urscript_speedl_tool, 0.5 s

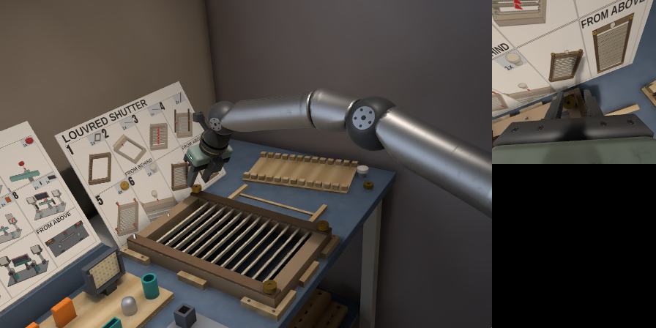R -171 586 1096, -41 86 31, 75 12 65, 38. Base. Camera 1459, -3 45 89, 100 8 0

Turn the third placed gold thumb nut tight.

speedl(in_tool([-0.026, 0.023, -0.017, 0.07, -0.01, -0.11]), a=5)
rq_move(166)
set_base([0.000, 0.000, 0.000])
